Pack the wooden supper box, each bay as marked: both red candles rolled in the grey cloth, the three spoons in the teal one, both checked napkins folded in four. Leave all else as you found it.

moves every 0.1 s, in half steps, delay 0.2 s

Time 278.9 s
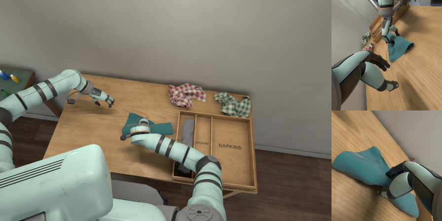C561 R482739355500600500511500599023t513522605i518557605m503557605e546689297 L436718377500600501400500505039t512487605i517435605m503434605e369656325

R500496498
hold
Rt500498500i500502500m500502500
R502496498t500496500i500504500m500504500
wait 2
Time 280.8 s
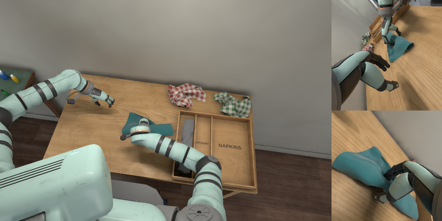C561 R482739355500600500511500599049t512509605i518570605m503570605e546689297 L436718377500600501400500505039t512487605i517435605m503434605e369656325

hold
Rt500497500i500503500m501502500
R502496498t500496500i500504500m501504500
hold
Rm500502500
hold
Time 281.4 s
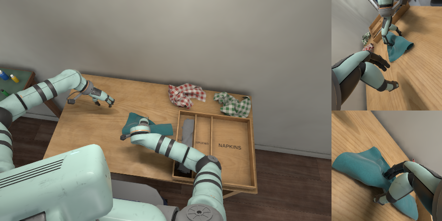C561 R482739355500600500511500599058t512504605i518575605m504575605e546689297 L436718377500600501400500505039t512487605i517435605m503434605e369656325

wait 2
R496488498500496500500t500498500i500502500m500501500e501490508
R492480497500494500500t500497500i500503500m500502500e501488510
R488478497500494500500e499492510
R484480497502492500500
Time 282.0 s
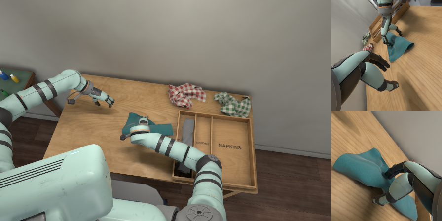C561 R482737355500600500509500600061t512502605i518577605m504576605e547688298 L436718377500600501400500505039t512487605i517435605m503434605e369656325

R478488496500492500500
R476496496500492500500
R478502496500492500500
R480504496500492502500
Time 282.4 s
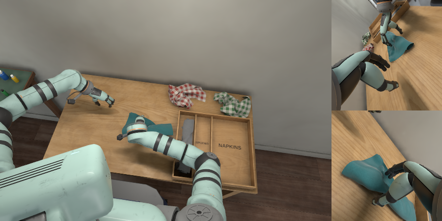C561 R477735355501600500503500600064t512501605i518578605m504577605e545687300 L436718377500600501400500505039t512487605i517435605m503434605e369656325

R488508497500494502500
R498510498
R500510498
R500508498
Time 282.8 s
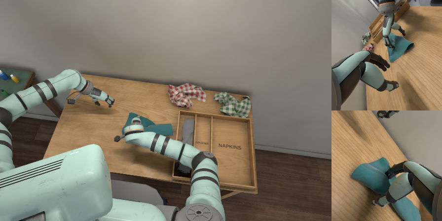C561 R474737354500600500499500600064t512501605i518578605m504577605e543687300 L436718377500600501400500505039t512487605i517435605m503434605e369656325

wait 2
R502498498t500502500i500497500m500498500
Rt501503500i499498500m500499500
Rt501510501i499494501m500496500
Rt500502500i500499500m500499500
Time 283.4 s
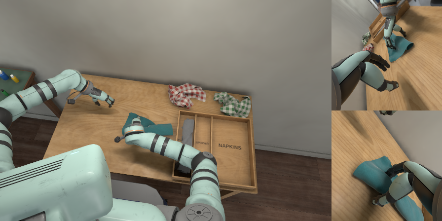C561 R474739354500600500499500600062t512502605i518576605m504576605e543688300 L436718377500600501400500505039t512487605i517435605m503434605e369656325

Rt500507500i500495500m500497500
Rt500498499i500501499
Rt500502500i500499500m500498500
Rt500497500
Rt500501500i500497500m500497500
Rt500504500m500498500
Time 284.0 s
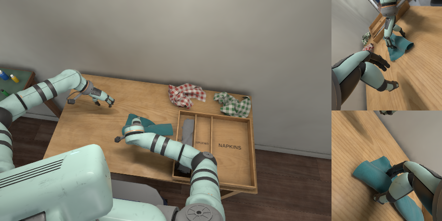C561 R474739354500600500499500600051t513507605i518571605m504571605e543688300 L436718377500600501400500505039t512487605i517435605m503434605e369656325

Rt500501500i500499500
Rt500505500i500497500m500498500
Rt500501500m500497500
Rt500504500i500497500m500498500
Rt500501500m500498500
Rt500502500i500498500
Rt500510498i500493499m500496499
Rt501518496i500488498m500493498
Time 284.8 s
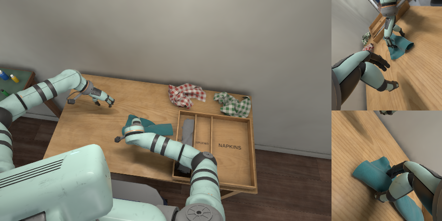C561 R474739354500600500499500600043t513512605i518568605m504568605e543688300 L436718377500600501400500505039t512487605i517435605m503434605e369656325

Rt501520495i500486497m500492498
Rt501516496i500488498m500492499
Rt501511498i500491499m500494500
Rt500504500m500495500
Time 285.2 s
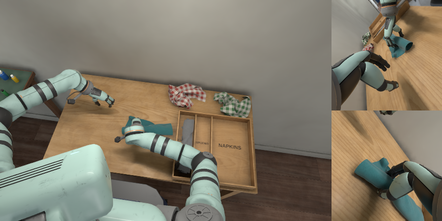C561 R474739354500600500499500600018t513528601i518556603m504561604e543688300 L436718377500600501400500505039t512487605i517435605m503434605e369656325

Rt500499501i500498500
Rt500497502m500498501
Rt499496502i500500501
Rt499496502i500501501
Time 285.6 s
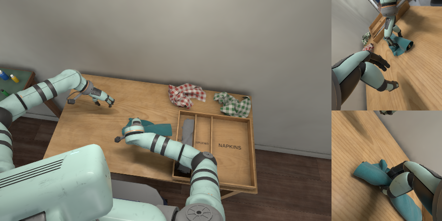C561 R474739354500600500499500600010t514531602i518552604m504555604e543688300 L436718377500600501400500505039t512487605i517435605m503434605e369656325

hold
Rm500499500
Rt500499500
Rt500499500
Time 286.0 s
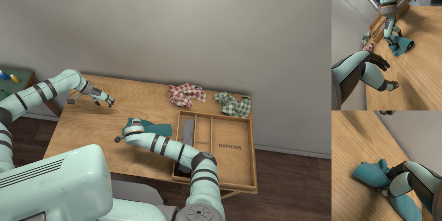C561 R474739354500600500499500600014t513527604i518553605m504555605e543688300 L436718377500600501400500505039t512487605i517435605m503434605e369656325

hold
Rt500499500
Ri500501501
hold
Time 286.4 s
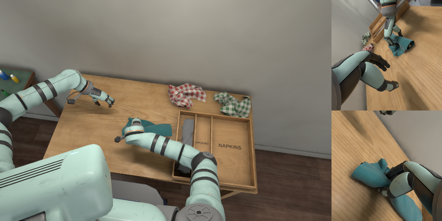C561 R474739354500600500499500600014t513526604i518553605m504554605e543688300 L436718377500600501400500505039t512487605i517435605m503434605e369656325

hold
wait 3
Rt500499501
Rt500503500i500498499
Rt501509498i500494498m500497500
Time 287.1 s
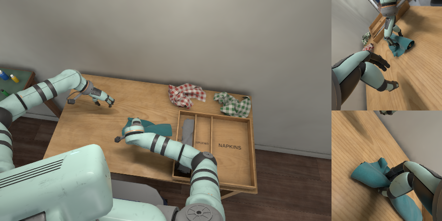C561 R474739354500600500499500600016t513525604i518554606m504554605e543688300 L436718377500600501400500505039t512487605i517435605m503434605e369656325

Rt502517494i499489496m500494498
Rt502518493i499489496m500493498
hold
hold
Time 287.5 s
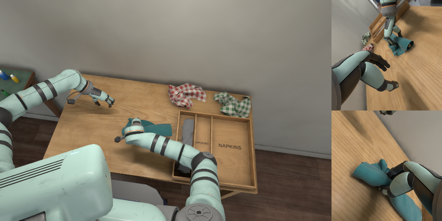C561 R474739354500600500499500600005t513532602i517550604m504551604e543688300 L436718377500600501400500505039t512487605i517435605m503434605e369656325

Ri500490496
R500494498i500489496m500495498
R500490498
R502486498t502513495
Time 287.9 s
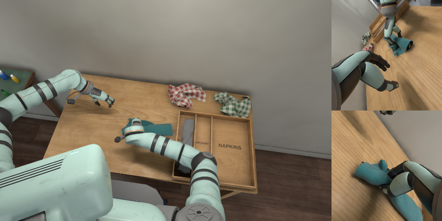C561 R474739354500600500499500600005t513533602i517550604m504551604e543688300 L436718377500600501400500505039t512487605i517435605m503434605e369656325

R502484498
R500484498
R500482498
R502478496
